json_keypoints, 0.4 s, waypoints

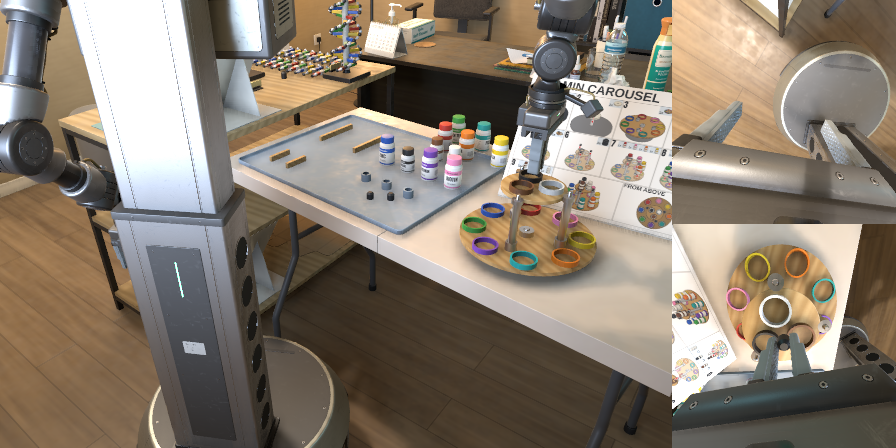R 92 -647 911, 0 0 -100, -92 40 0, 17. L 95 248 584, 8 -3 -100, -13 -99 2, 110. Base. Camera -934 -457 1373, 84 17 -51, 18 -98 -3
{"right": {"points": [91.9, -647.0, 1030.6, 108.5, -654.0, 910.6, 74.7, -639.3, 910.7]}, "left": {"points": [85.1, 250.9, 703.7, 86.8, 183.4, 585.2, 103.2, 312.3, 583.2]}, "base": [0.0, 0.0, 0.000]}

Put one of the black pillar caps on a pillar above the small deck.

{"right": {"points": [61.2, -705.0, 1018.1, 71.5, -713.3, 898.1, 50.5, -696.9, 898.1]}, "left": {"points": [85.2, 250.9, 703.4, 86.8, 183.3, 584.9, 103.2, 312.3, 582.9]}}
